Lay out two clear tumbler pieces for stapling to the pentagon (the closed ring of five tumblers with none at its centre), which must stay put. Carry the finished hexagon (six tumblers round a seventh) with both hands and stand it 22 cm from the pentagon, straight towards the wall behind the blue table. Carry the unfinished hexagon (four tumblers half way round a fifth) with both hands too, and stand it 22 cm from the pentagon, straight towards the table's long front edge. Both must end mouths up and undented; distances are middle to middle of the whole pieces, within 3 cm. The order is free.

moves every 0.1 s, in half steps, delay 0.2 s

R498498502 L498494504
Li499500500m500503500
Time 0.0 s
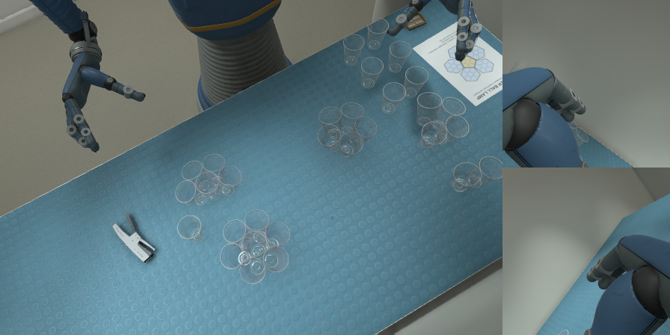C565 R379719392575528440438495421154t526483696i537667699m507668700r478668694e337604464 L597717442452532418416511553154t526517696i537333699m507332700r478331694e621666614

Li496500500m500531498r500517502
Li493500499m501569477r500566490
Li492500499m503584440r502593454
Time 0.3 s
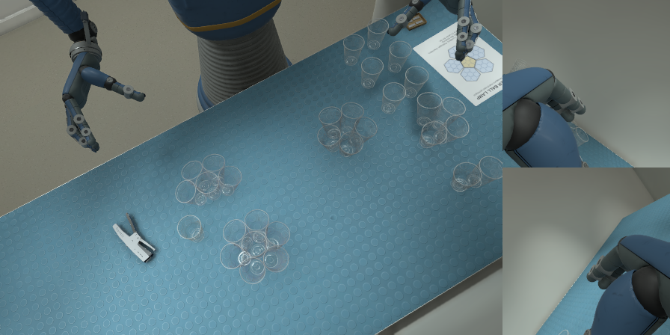C565 R379719392575528440438495421154t526483696i537667699m507668700r478668694e337604464 L597717442452532418416511553154t526517696i537333698m507333700r478331694e621666614

Li494499499m503559434r504576417
Lm502524455r504533428
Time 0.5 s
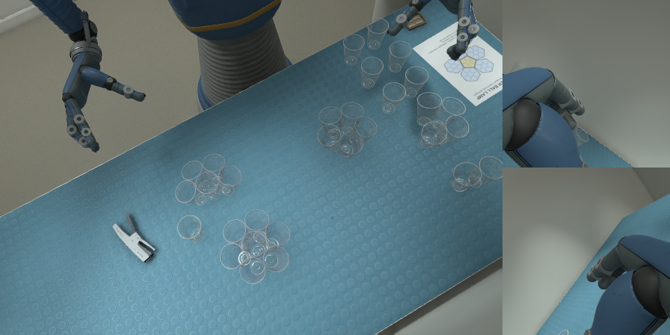C565 R379719392575528440438496421154t526483696i537667699m507668700r478668694e337604464 L597717442452532418416511553130t526517696i531334698m508389685r478381690e621666614

Li499500500m501506483
Lm501502490r500500490
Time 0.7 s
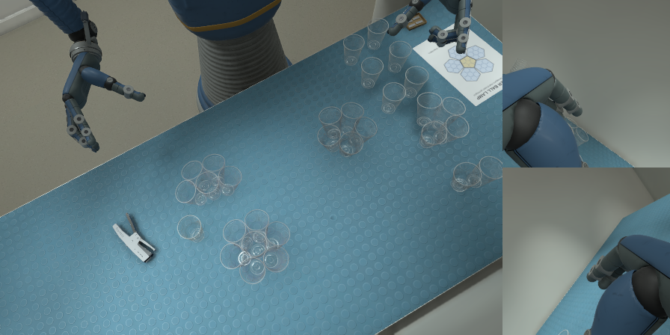C565 R379719392575528440438496421154t526483696i537667699m507668700r478668694e337604464 L597717442452532418416511553113t526517696i528333697m510425643r480430644e621666614

Lm500500493
Ri499500500m500497500
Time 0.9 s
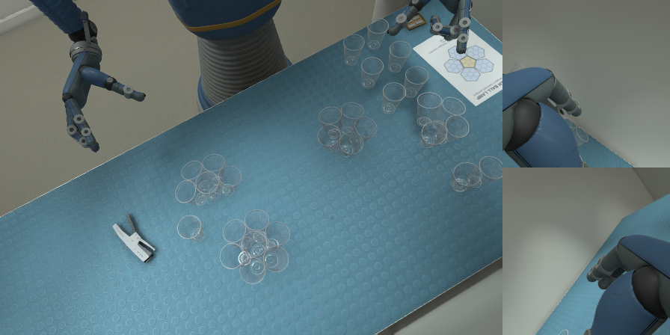C565 R379719392575528440438496421154t526483696i537667699m507668700r478668694e337604464 L597717442452532418416511553111t527518696i527332697m510430626r482435608e621666614

Ri496500500m500469498r500484502
Ri493500499m501431477r500434490 Lm500500499
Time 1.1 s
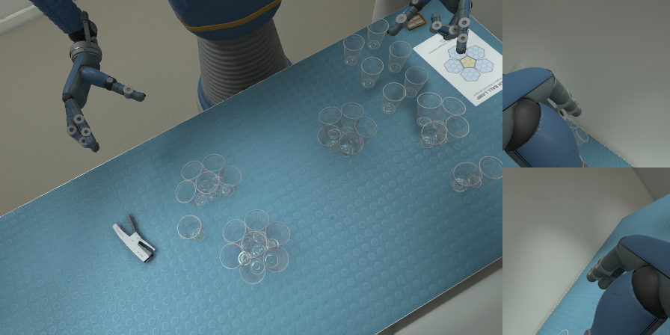C565 R379719392575528440438496421154t526483696i537667699m507668700r478668694e337604464 L597717442452532418416511553110t527518696i527333697m511430621r482436607e621666614

Ri492500499m503416440r502407454
Ri494501499m503441434r504423417
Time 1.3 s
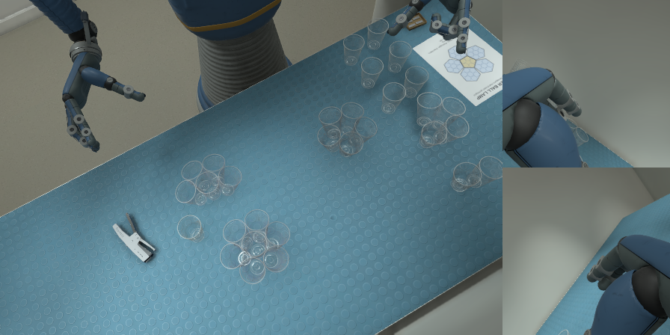C565 R379719392575528440438496421147t526483696i534667698m507646698r478656695e337604464 L597717442452532418416511553111t526518696i527333697m510430620r481436607e621666614

Rm503476455r504467428
Ri499500500m501494483
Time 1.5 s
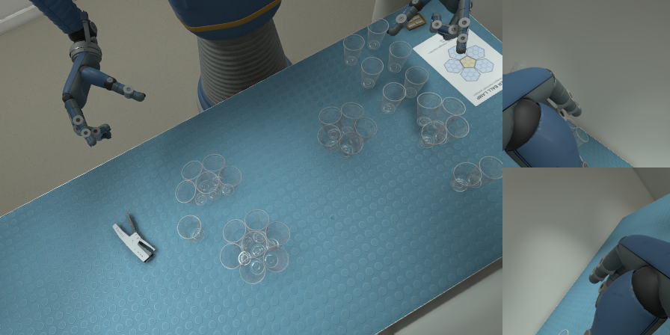C565 R379719392575528440438496421122t526483696i530667698m508594671r478598679e337604464 L597717442452532418416511553111t526518696i527333697m510430620r481436607e621666614

Rm500498490
Rt500501500i500499500m500500493r500500498 Lt500499500i500501500
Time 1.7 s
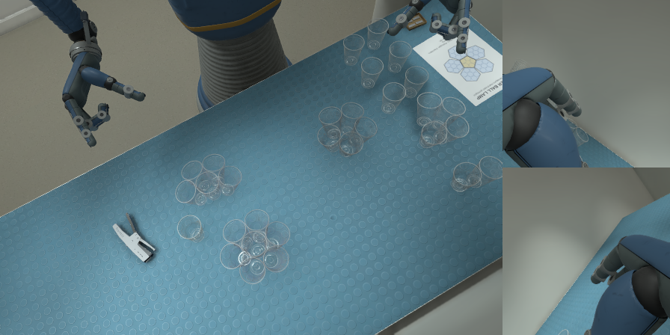C565 R379719392575528440438496421111t526482696i527668697m510571631r481564617e337604464 L597717442452532418416511553111t526518696i527333697m510430620r481436607e621666614

R502498498t500509502i499491503m500500495 L492496499t500491502i499509503
R507500491498498502500t500514502i500486502 L483498489500502498500t500486502i500513502
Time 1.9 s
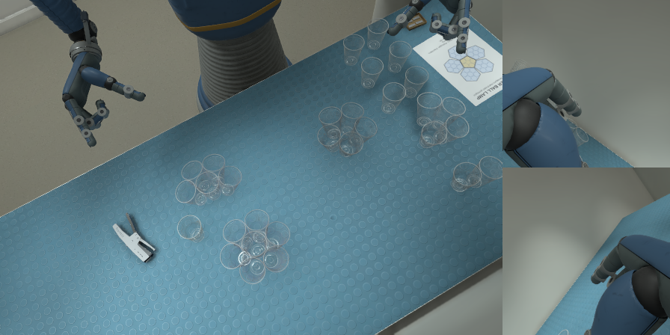C565 R379719392575528440438496421110t526482696i527667697m510570625r482565607e337604464 L597717442452532418416511553111t526518696i527333697m510430620r481436607e621666614

R519506481498494504500t500513501i500482501 L464502473502504494500t500486501i500517501
R530512470497490508500t500508500i500488500 L444508454501508492500t500492500i500512500
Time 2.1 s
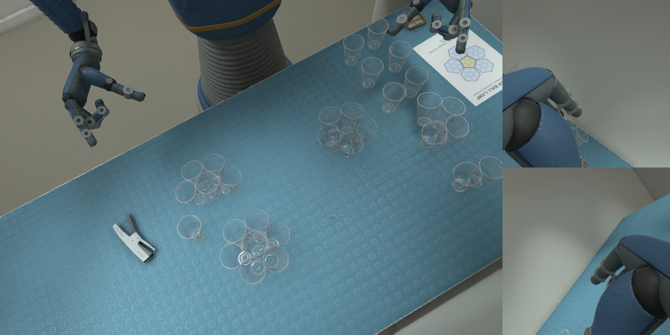C565 R380719392575528440438495421103t526487697i526662699m511570620r482565607e337604464 L597717441452532418416511553103t526513697i526338699m510430620r481436607e622664612

R543514459497484510500i500489500 L421512434503512488500i500511500
R550516450495482514500i500487500 L408516421503514488500i500513500
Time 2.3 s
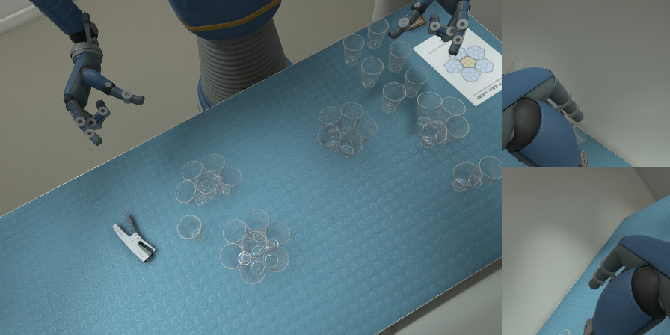C565 R381719391575529440439494421091t526494698i527651700m511570620r482565607e338604463 L595718440452532418416512554091t526506698i527348700m510430620r481436607e622662609

R556516446495478516500t500504498i500488500 L399516413505516484500t500496498i500512500
R556516444495478518500t500510500i500488500e562512469 L397518413505518484500t500490500i500512500
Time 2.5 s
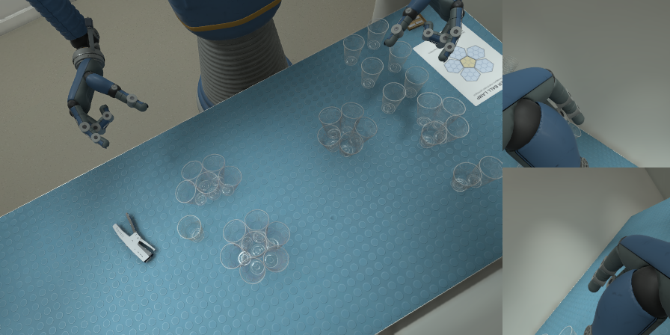C565 R385721387577530443443492418082t527500700i527645700m511570620r482565607e340606461 L589719434450534420419514556082t527500700i527355700m510430620r481436607e622656599

R558514444493476521500t500512500i500488500 L397516413505518480500t500488500i500512500
R558514444494474523500t500512500i500488500 L399516413505520480500t500488500i500512500
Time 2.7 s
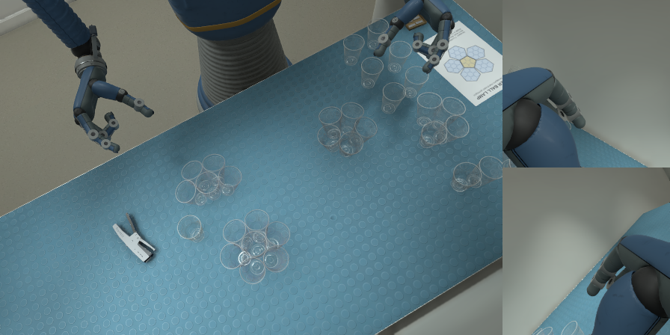C565 R390723383579533448449488415077t527500698i527635700m511570620r482565607e344607458 L580721426448537423422517561078t527500698i527364700m510430620r481436607e621650585

R560514443492474525500t500511500i500488500 L399514413505520480500t500489500i500512500
R560514443492472525500t500511500i500488500 L399514413504520478500t500489500i500512500
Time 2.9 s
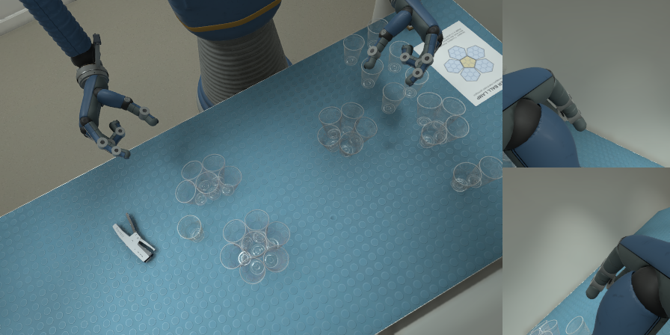C565 R395725377581536454457484411065t527508698i527628700m511570620r482565607e349608456 L571724419446541427427520565066t527492698i527372700m510430620r481436607e619646572

R560514443492472525500t500511500i501488500 L401514413504520478500t500489500i501512500
R560514443492472525500t500511500i501488500e568522475 L401514411504522476500t500489500i501512500
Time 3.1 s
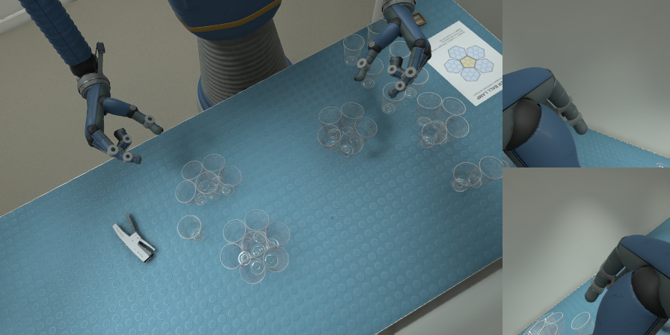C565 R402727371582542462468478408052t527517698i527619700m511570620r482565607e356610453 L559726409443546432435524572052t527483698i527381700m510430619r481436607e612642553

R562514443492472525500t500511500i501488500e570526475 L403514411506522475500t500489500i501512500
R564514443492472525500t500512500i500494500e570528475 L403512411504522476500t500489500i501511500
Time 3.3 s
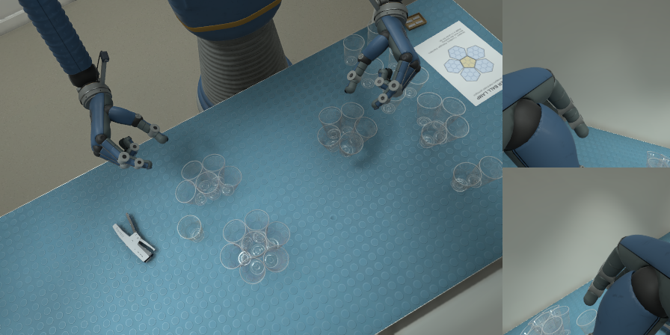C565 R406729368582546467476475406044t527522698i527613700m511570620r482565607e358611452 L552728403442550435440527575044t527478698i527386700m510430619r481436607e610640548

R564512443492472525500t500513500i500495500e566532475 L403514413504520476500t500487500i500506500
R564512443490472525500t500513500i500496500 L403512413502520476500t500487500i500503500
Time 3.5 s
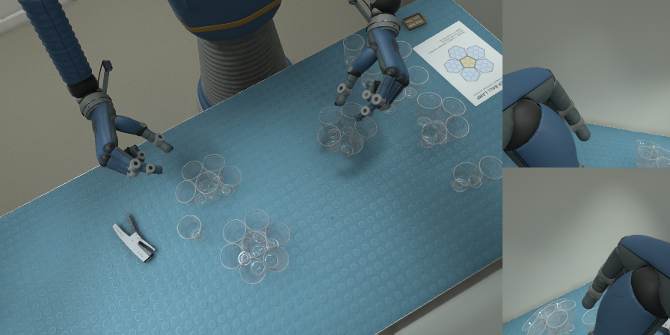C565 R412731363582551474487471405033t527529698i528605700m511570620r482565607e364613450 L543730395441555441448530580034t527471698i528394700m510430619r481436607e604639537

R564512443490474525500t500512500 L403512413502520476500t500488500
R564512443490474525500t500501500 L405512413502520476500t500500499i500502500
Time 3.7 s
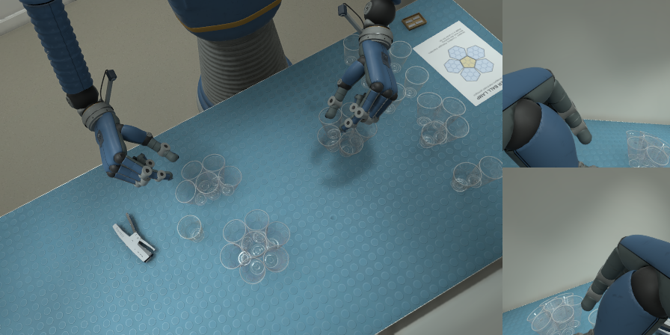C565 R417733358580557481499469405024t527537698i528603700m511570620r482565607e369615448 L534732387440560447456531584023t527464698i529400700m510430619r481436607e597638528

R564514445490474525500t500505498i501492498m500500497r500500497 L405512411502518478500t500495498i501508498m500500498r500500498
R566512445490474525500t500504500i500500499m500501500r500500499 L405512411502518478500t500496500i500501500m500500501r501500500
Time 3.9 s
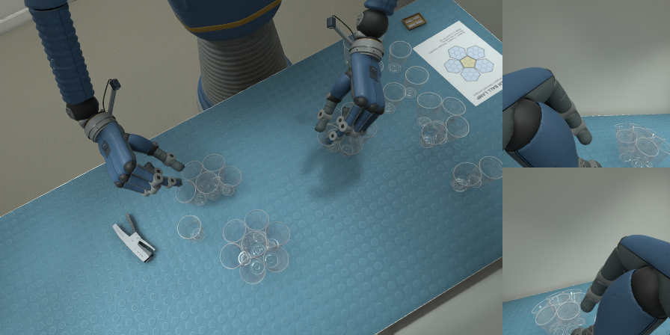C565 R423735353577562487511467406014t527545698i529600700m511570620r482565607e374618446 L525735379441565452465533588015t527456698i529400700m510430619r481436607e590638519

R566512445490476523500t500504500i500502500m500500501 L405512411502516478500t500497501i500498500m500500501r500500501
R566512443490478521500t499502501r500500502 L405512413501516480500t499498501i499496501r500500501
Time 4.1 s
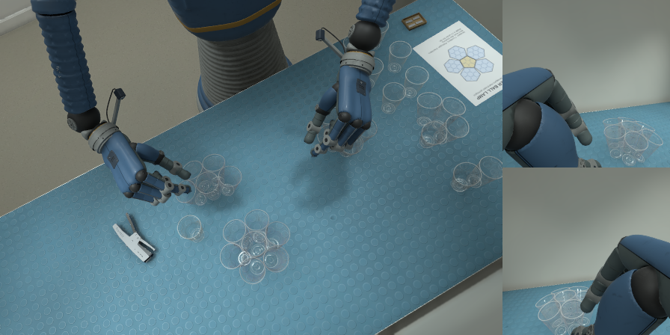C565 R428737348573567492521466409012t527545698i529597700m511570619r482565606e379621444 L516737371442569457473534590013t527455697i529403700m510430619r481436606e583640511

R566514445491478519500t500503499i500496500m500500499r499500500 L405512413501514480500t500498499i500502499m500500499r500500499
R566514445491480519500t501510497i502489497m500499495r500500496 L405512411499514482500t501491498i501509498m500500495r500500496
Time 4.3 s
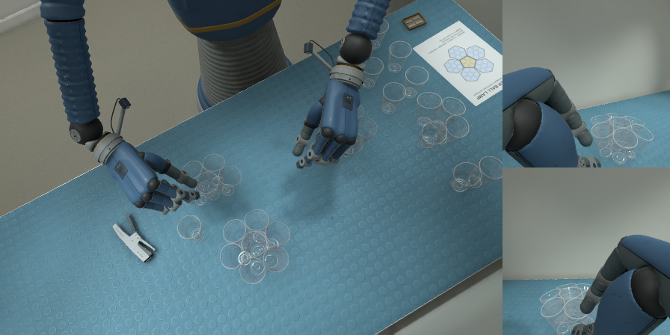C565 R434739343569572497532466412009t527549698i529597699m511570619r482565606e384625442 L506739363444574462482533592010t527452698i529403700m510430620r482436606e575643504

R564514449491484517500t500504499i500498499m500500499r500500499 L409510414499512484500t500499500i500499500m501500500r500499500
R559512454491486513500t499497501i499506501m500500502r500500502 L420510424497508486500i499495501m500500502r500500502
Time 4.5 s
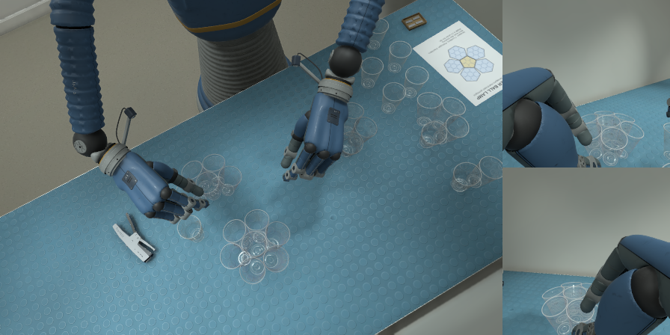C565 R439741338565576501541466415008t526550698i529598700m511570620r482565606e388631440 L497741356446578467489533594009t526451698i529402700m510430620r482436607e568649498

R548508464493490509500 L439508440495504490500t499503501r500500502
R534504475492494507500 L461502459494502494500
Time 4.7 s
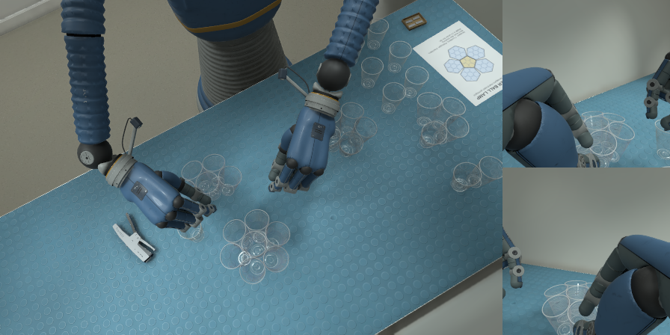C565 R445743333560580504549468419000t527556696i530591698m511570617r482565604e392637439 L488743348449581471497532595002t527446697i530407699m511430617r482435604e561658492

R521500488 L482498477
L499494492496498498500
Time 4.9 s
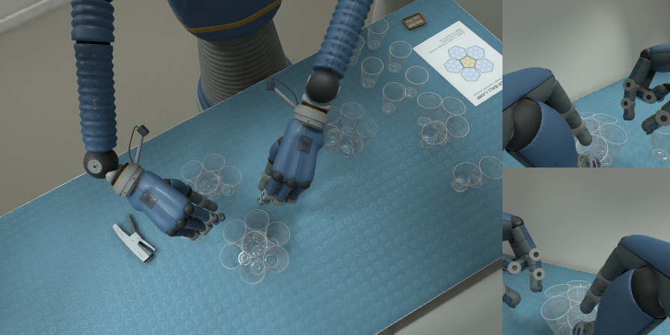C565 R449745329557582506554468422006t526552697i529598699m511570620r481565606e395643437 L481745342451583473501531595008t527449698i529402700m511430620r482435607e554665488

hold
hold
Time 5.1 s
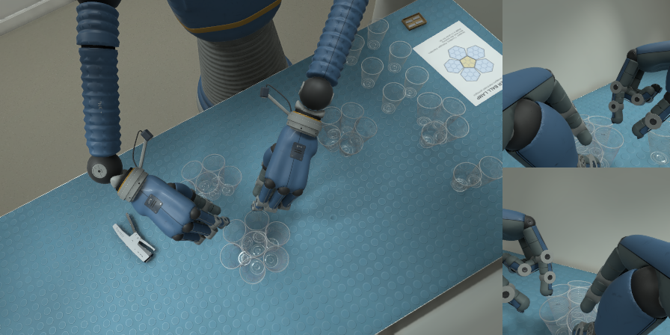C565 R452746327555583505555468423008t526551698i529598700m511570620r481565607e396645437 L478746339451583473502532595008t526449698i529401700m511430620r482435607e550669486

hold
R500496502500500500500
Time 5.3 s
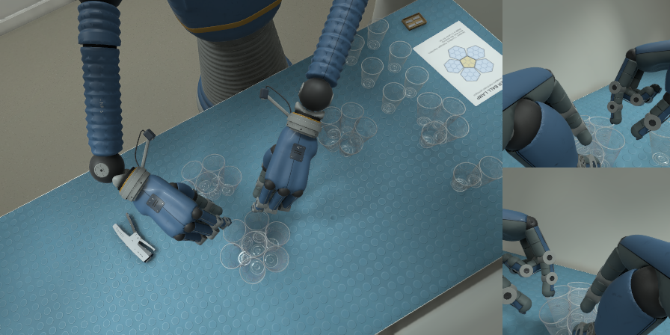C565 R452745327556583505555468423008t526550698i529598700m511570620r481565607e396644437 L478745338452583473502532595008t526449698i529401700m511430620r482435607e550669486

hold
R500496504 L500496506
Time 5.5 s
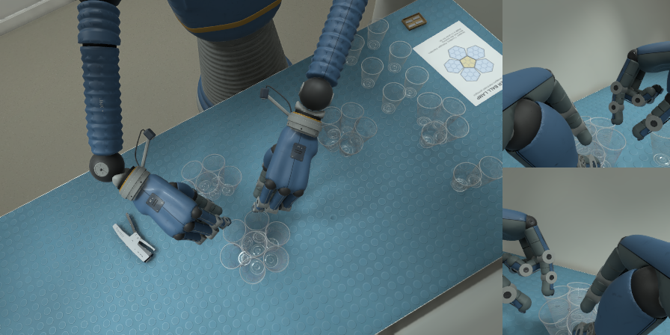C565 R452745327556583504554467423008t526550698i529598700m511570620r481565607e396644437 L479745338452583472501533595008t526449698i529401700m511430620r482435606e550669486

R500504504 L500502506
R500516504 L501514508
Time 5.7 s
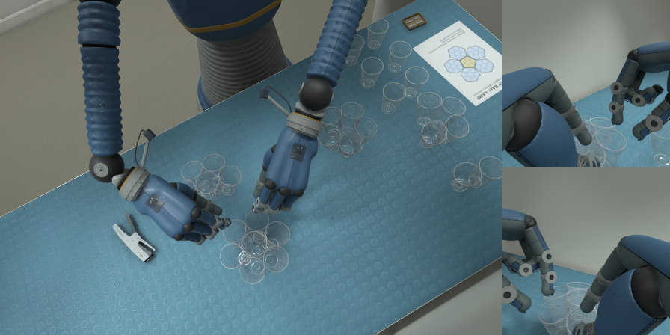C565 R452745327556583504555467423008t526550698i529598700m511570620r481565607e396645437 L479745338452583472501533595008t526449698i529401700m511430620r482435606e550669486

R502536502 L498532506
R502548502 L498544504
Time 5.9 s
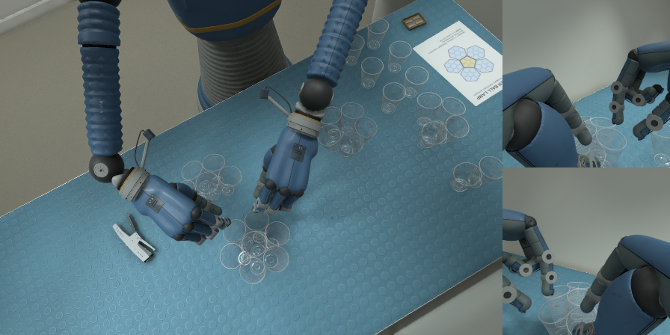C565 R452746327556583504555467423008t526550698i529598700m511570620r481565607e396645437 L479746338452583472501533595008t526449698i529401700m511430620r482435606e550669486

R504550500 L498546498
R508542497 L498540496
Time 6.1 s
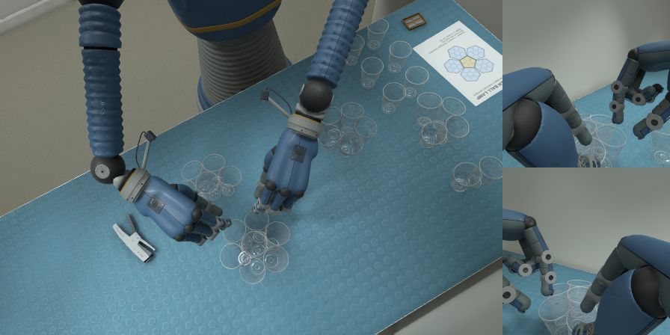C565 R452750327556583505555468423008t526550698i529599700m511570620r481565607e396649436 L479750338452583472501532595008t526449698i529401700m511430620r482435606e549674486

R510534497 L498532496
R512528499 L496526496
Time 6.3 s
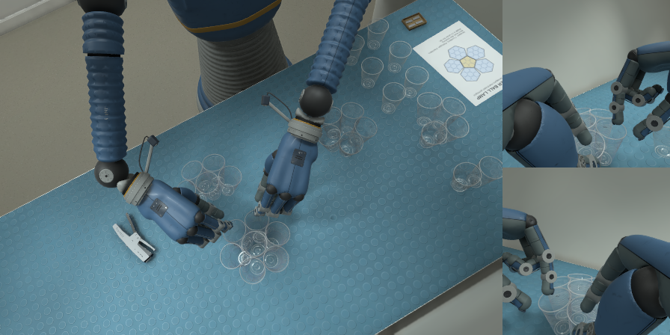C565 R452755326556583505555468423008t526550698i529599700m511570620r481565607e396653435 L479755337452583472501532595008t526449698i529401700m511430620r482435606e548679486

R510524499 L498522496
R510518499 L498516498
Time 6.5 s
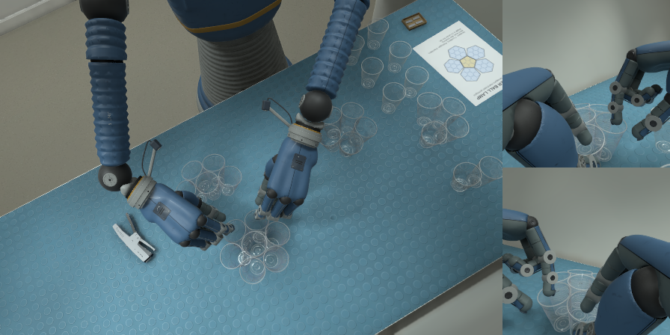C565 R453757326556583505555468423008t526550698i529599700m511570620r481565607e396655435 L479757336452583472501532595008t526449698i529401700m511430620r482435606e548681485

R506512500 L500506500
hold
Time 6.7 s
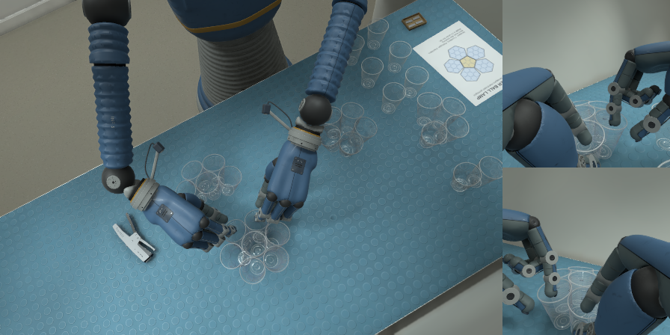C565 R454760325556583505555468423008t526550698i529599700m511570620r481565607e396658434 L478760336452583473502532595008t526449698i529401700m511430620r482435606e546685485

hold
hold
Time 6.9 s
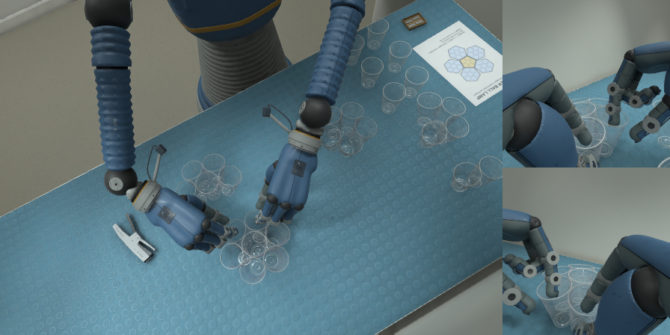C565 R454762325556583505555468423008t526550698i529599700m511570620r481565607e396660434 L479762335452583473501532595008t526449698i529401700m511430620r482435606e545687485

R500494506
hold
